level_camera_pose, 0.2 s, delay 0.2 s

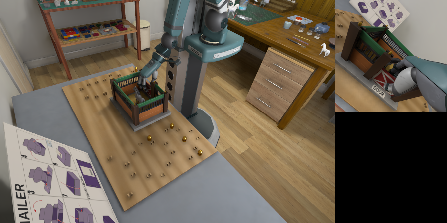R -61 584 745, -5 100 -5, -80 -7 -60, 13, tips 15 33 124, 24 61 126, 6 61 125. Base. Camera 653, 4 70 71, 100 -6 0
R485646436495600495420493440013t500500500i500500500m500500500 B500500500

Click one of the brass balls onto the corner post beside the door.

R486626435496600496420494440020t500494501i500506500m500506500
